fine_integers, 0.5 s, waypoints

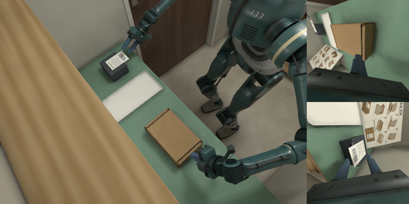R 551 -323 111, 84 23 -49, 48 13 87, 50. L 502 351 146, 32 -58 -75, 5 80 -60, 0. Base. Camera 642 502 1060, -9 -44 -90, -91 40 -10
55150,-32274,11063,13904,18151,10603,5015,50196,35123,14563,-716,26718,-8990,0,0,0,0

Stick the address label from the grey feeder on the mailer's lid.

57656,-31630,9138,13949,18089,10559,5015,50222,35125,14553,-718,26719,-8992,18,3,-2,0
